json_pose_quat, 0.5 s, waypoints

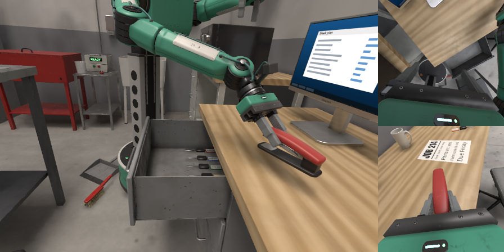R 892 -389 337, 75 -22 -62, -28 -96 0, 35. L 603 -60 649, 0 0 -100, 0 -100 0, 110. Camera 976 -849 532, -57 72 -39, 76 64 6
{"right": {"position": [0.892, -0.389, 0.337], "rotation": [0.062, 0.891, -0.129, 0.431], "gripper": 0.035}, "left": {"position": [0.603, -0.060, 0.649], "rotation": [0.001, -1.000, -0.001, 0.001], "gripper": 0.110}}

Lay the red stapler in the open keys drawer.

{"right": {"position": [0.710, -0.398, 0.339], "rotation": [0.143, 0.852, -0.305, 0.401], "gripper": 0.000}}
